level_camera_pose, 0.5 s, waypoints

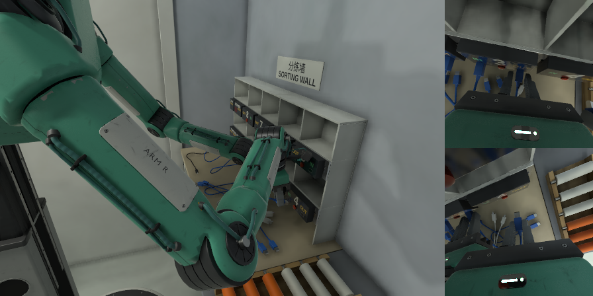R 179 452 606, 22 98 2, 10 0 -100, 15. L 194 497 739, 59 79 18, 29 0 -96, 26. Base. Camera 605, 0 42 91, 100 -1 0
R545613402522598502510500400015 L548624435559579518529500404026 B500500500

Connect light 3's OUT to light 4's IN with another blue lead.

R544608403529595503511500401000 L547620435560578517528500404026
